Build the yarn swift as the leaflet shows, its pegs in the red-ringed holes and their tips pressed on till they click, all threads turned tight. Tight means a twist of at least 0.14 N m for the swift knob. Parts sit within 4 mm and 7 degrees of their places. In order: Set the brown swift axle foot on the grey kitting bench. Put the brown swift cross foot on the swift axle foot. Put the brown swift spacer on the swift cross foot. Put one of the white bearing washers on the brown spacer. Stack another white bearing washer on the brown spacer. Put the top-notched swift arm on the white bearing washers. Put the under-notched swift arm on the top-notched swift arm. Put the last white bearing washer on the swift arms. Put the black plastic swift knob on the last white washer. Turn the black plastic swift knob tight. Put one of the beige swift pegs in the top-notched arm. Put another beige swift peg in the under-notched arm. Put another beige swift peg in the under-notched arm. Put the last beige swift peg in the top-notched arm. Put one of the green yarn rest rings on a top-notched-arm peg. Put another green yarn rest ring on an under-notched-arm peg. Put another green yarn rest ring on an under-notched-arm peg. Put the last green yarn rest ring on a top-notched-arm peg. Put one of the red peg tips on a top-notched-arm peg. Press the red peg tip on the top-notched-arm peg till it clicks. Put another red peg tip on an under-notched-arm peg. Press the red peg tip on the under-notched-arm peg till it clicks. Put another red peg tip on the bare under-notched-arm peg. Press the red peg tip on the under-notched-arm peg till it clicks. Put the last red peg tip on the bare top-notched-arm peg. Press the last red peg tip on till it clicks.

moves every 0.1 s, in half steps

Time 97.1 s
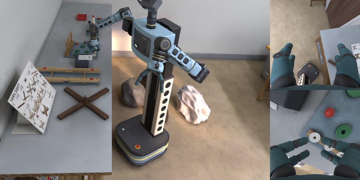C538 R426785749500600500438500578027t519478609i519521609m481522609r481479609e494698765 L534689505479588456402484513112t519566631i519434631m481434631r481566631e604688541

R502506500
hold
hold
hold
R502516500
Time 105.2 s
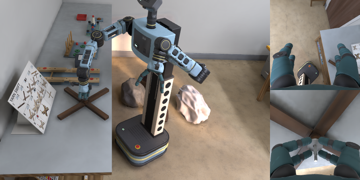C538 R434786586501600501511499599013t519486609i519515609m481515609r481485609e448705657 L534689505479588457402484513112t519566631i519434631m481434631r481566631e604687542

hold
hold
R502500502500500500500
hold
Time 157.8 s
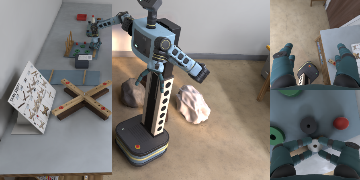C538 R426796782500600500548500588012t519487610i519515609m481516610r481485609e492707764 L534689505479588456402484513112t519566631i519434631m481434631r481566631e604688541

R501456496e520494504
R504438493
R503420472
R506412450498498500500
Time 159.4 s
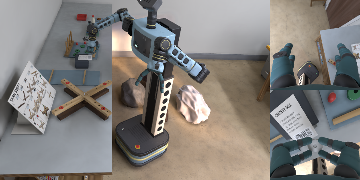C538 R429772717499600501537499593011t519487609i519515609m481516610r481485609e487700764 L534689505479588456402484513112t519566631i519434631m481434631r481566631e604688541

R512490356498492500500
R512488356498492500500
R512490356498492500500
R512490358498492500500
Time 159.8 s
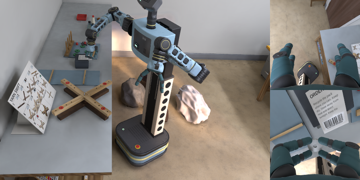C538 R430771694499600501533500595011t519487609i519515609m481516610r481485609e468697757 L534689505479588456402484513112t519566631i519434631m481434631r481566631e604688541

R512490358498492498500
R512488358498490500500
R512488356498490500500e395466379
R512490356498492500500e407464373
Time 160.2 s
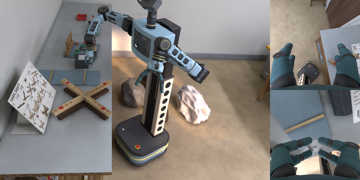C538 R431769670500600501528499596011t519487609i519515609m481516610r481485609e449692741 L534689505479588456402484513112t519566631i519434631m481434631r481566631e604688541

R512490356498492500500e421468366
R512490358498492500500e436476361
R512488356498492500500e450480362
R512488356498492500500
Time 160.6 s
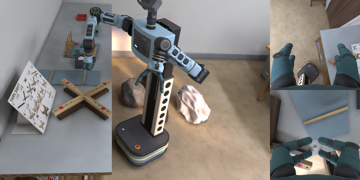C538 R433767646500600501523499597011t519487609i519515609m481516610r481485609e436687718 L534689505479588456402484513112t519566631i519434631m481434631r481566631e604688541

R512488356498492500500
R512488358498492502500
R512488358498492502500
R512488358498492502500
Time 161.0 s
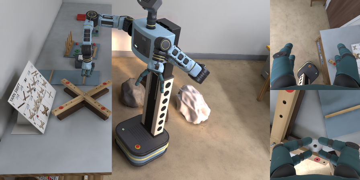C538 R434766623500600501519499598011t519487609i519515609m481516610r481485609e433686695 L534689505479588456402484513112t519566631i519434631m481434631r481566631e604688541

R512488356496492499500
R512490358496492499500
R511494362496492501500
R511502372498492502500
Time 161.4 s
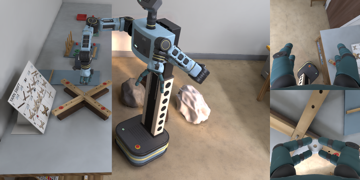C538 R435764599501600501514499599011t519487609i519515609m481516610r481485609e438689673 L534689505479588456402484513112t519566631i519434631m481434631r481566631e604688541

R509520404498494502500
R506534440
R503532472
hold
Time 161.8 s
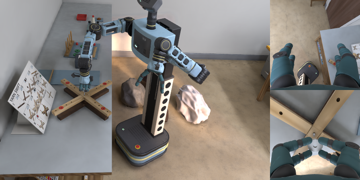C538 R436768586501600501512499599011t519487609i519515609m481516610r481485609e444694660 L534689505479588457402484513112t519566631i519434631m481434631r481566631e604688541

hold
hold
hold
hold
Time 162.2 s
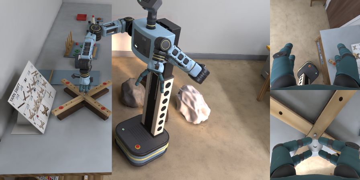C538 R436769586500600500512500599011t519487609i519515609m481516610r481485609e445695660 L534689505479588457402484513112t519566631i519434631m481434631r481566631e604688541

hold
R499498504
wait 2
Rt500503498i500495497m500493495r500506496
hold
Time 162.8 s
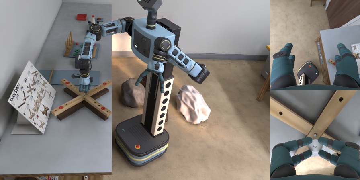C538 R436769586500600500512500599011t519487609i519515609m481516609r481485609e444695660 L534689505479588457402484513112t519566631i519434631m481434631r481566631e604688541

hold
R489508506
R478516506
R478522506
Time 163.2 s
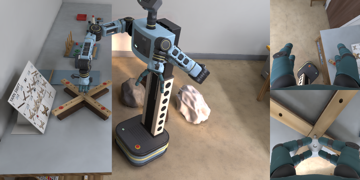C538 R435770586500600500512500599012t519486610i519515609m481515609r481485609e445695660 L534689505479588457402484513112t519566631i519434631m481434631r481566631e604688541

R489522504
R495522503
R499520504
R499520504
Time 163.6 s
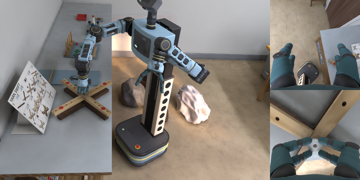C538 R433774586500600500512500599012t519486610i519515609m481515609r481485609e445698659 L534689505479588457402484513112t519566631i519434631m481434631r481566631e604688541

R501520504
R502522502
R502520502
R502514502
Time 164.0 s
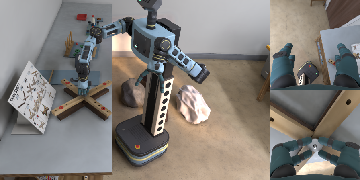C538 R433778586500600500512500599012t519486610i519515609m481515609r481485609e446700658 L534689505479588457402484513112t519566631i519434631m481434631r481566631e604688541

hold
hold
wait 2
Rt500502499i500497498m500497498r500503498
Rt500501500i500501500m500501500r500501500
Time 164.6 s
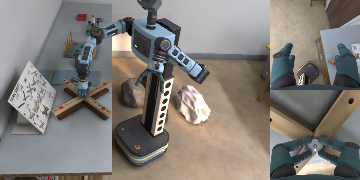C538 R433779586500600500512500599012t519486610i519515609m481515609r481485609e446700658 L534689505479588457402484513112t519566631i519434631m481434631r481566631e604688541

Rt500498500i500502500m500502500r500498500
Rt500495500i500505500m500505500r500495500
Rt500491500i500506500m500507500r500492500
Rt500494500m500504500r500494500
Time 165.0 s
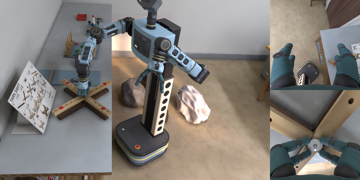C538 R433779586500600500512500599020t519482610i519518609m481519609r481482609e446700658 L534689505479588457402484513112t519566631i519434631m481434631r481566631e604688541

Rr500497500
Rt500499499
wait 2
R499482504
R499464504
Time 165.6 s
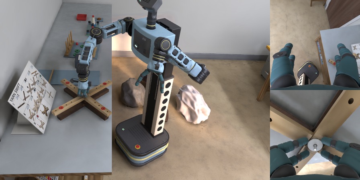C538 R433778586500600500512500599027t519478609i519521609m481521609r481479609e446700658 L534689505479588457402484513112t519566631i519434631m481434631r481566631e604688541

R500454502
R502456502
R502470502
hold
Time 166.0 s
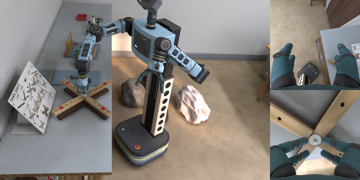C538 R433772586500600500512500599027t519478609i519521609m481521609r481479609e445696659 L534689505479588457402484513112t519566631i519434631m481434631r481566631e604688541

hold
hold
R501498504
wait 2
Rt500499503i500502503m500502503r500498503
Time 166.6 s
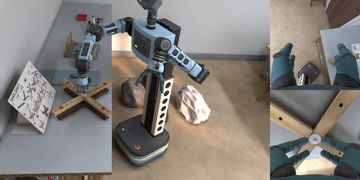C538 R433771586500600500512500599027t519478609i519521609m481521609r481479609e445696660 L534689505479588457402484513112t519566631i519434631m481434631r481566631e604688541

Rt500489513i500511513m500511513r500489513
Rt500475521i500528521m500528521r500473521
Rt500462518i500536519m500536519r500464519
Rt500467510i500534511m500534511r500466511
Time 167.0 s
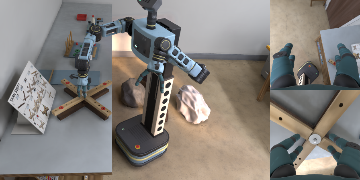C538 R433771586500600500512500599085t519448631i519549630m481549630r481451630e445696660 L534689505479588457402484513112t519566631i519434631m481434631r481566631e604688541

Ri500523503m500523503r500477503
Rt500492500
hold
hold
R500470510t500512500i500488500m500488500r500512500
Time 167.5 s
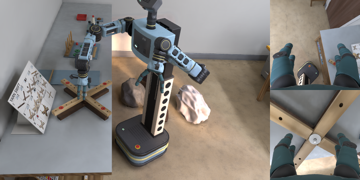C538 R433771586500600500512500599111t519434631i519566631m481566631r481434631e445696660 L534689505479588457402484513112t519566631i519434631m481434631r481566631e604688541

R499446526t500512500i500488500r500512500
R494440562500498500500t500511500i500489500m500488500r500511500e466452560
R490454600t500510499i500490499m500489499r500510499
R486472630500498498500t500511500i500490500m500489500r500511500
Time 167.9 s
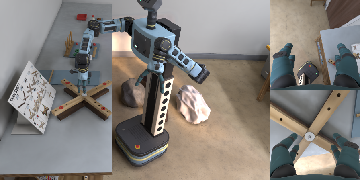C538 R433764591500600500511500599091t519446631i519554632m481554631r481446631e439689669 L534689505479588457402484513112t519566631i519434631m481434631r481566631e604688541

R486486644500498498500t500511500i500490500m500489500r500511500
R485494648500496498500t500512500i500489500m500488500r500511500
R487498648t500511500i500489500m500488500r500511500
R487500648t500511500i500489500m500488500r500511500
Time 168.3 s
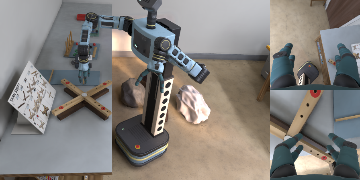C538 R430761614500600499509501600066t519460631i519543632m481541631r481458631e434686692 L534689505479588457402484513112t519566631i519434631m481434631r481566631e604688541

R487500650502498498500t500512500i500489500m500488500r500512500
R487500650t500512500i500488500m500488500r500512500
R487500650502496498500t500505500i500488500m500495500r500511500e528504634
R487502650t500504500i500494500m500495500r500506500e541504633
